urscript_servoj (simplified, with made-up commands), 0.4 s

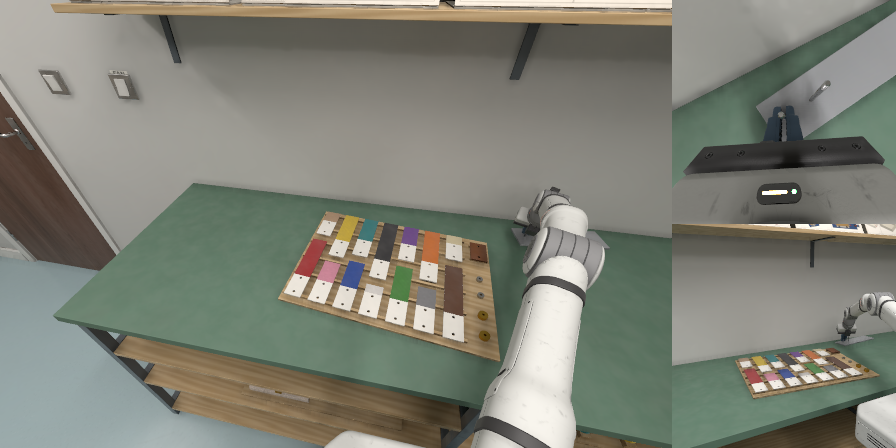R joints 23 71 41 0 35 -1, 863 -335 35, 50 -21 -84, -38 -92 0, 6. Torso joints 507. Base. Camera 7 166 698, 75 15 -65, 19 -98 0
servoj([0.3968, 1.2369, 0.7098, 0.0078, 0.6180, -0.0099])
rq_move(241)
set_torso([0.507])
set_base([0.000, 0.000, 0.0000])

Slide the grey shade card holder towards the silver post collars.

servoj([0.3991, 1.2003, 0.7848, 0.0151, 0.5790, -0.0219])
rq_move(254)
set_base([0.000, 0.000, 0.0001])
